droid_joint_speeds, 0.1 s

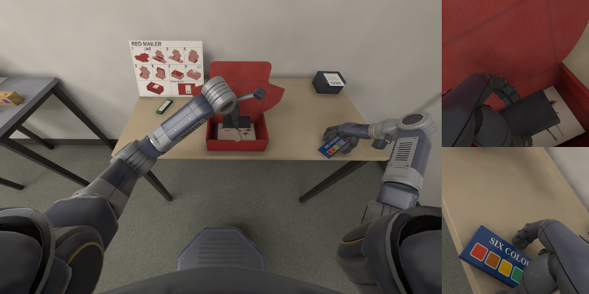R joints 65 51 -35 61 62 -89 -64, 495 -493 774, 1 0 -100, 82 57 0, 74, tips 15 2 124, 23 92 126, 6 91 125, -10 40 66, -21 39 60. L joints 5 60 -56 88 27 -88 62, 542 -63 875, -1 -24 -97, -100 2 0, 53, tips 15 -14 124, 23 -81 125, 6 -82 125, -10 -43 56, -22 -42 51. Torso joints 467. Base. Head 0 55. Camera 105 -1 1318, 57 0 -82, 0 -100 0

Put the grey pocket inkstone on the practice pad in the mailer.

[0.00, 0.00, 0.00, 0.00, 0.00, 0.00, 0.00, 0.32, -0.001, 0.083, 0.000, 0.000, -0.072, 0.000, 0.000, -0.085, -0.003, 0.000, 0.000, 0.000, 0.000, 0.000, 0.000, 0.05, -0.39, -0.19, -0.16, -0.29, 0.44, -0.03, 0.60, 0.000, 0.000, 0.000, 0.000, 0.000, 0.000, 0.000, 0.000, 0.000, 0.000, 0.000, 0.000, 0.000, 0.000, 0.000, -0.001, 0.000, 0.000, 0.00, 0.00, 0.00]
